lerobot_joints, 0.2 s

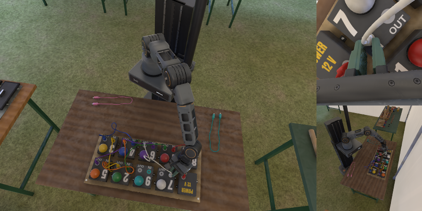R joints -52 68 70 132 -41 -74, 492 414 66, 50 -14 -86, -29 -96 -1, 13. Torso joints 563. Base. Camera 745 443 1058, -46 -27 -84, -54 84 3
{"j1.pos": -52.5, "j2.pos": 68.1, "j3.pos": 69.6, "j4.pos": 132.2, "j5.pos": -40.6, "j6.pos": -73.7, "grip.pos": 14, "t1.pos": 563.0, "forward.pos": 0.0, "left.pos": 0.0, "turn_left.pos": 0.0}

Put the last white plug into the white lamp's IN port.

{"j1.pos": -52.2, "j2.pos": 67.9, "j3.pos": 69.4, "j4.pos": 134.5, "j5.pos": -40.7, "j6.pos": -76.1, "grip.pos": 24, "t1.pos": 562.3, "forward.pos": 0.0, "left.pos": 0.0, "turn_left.pos": 0.0}
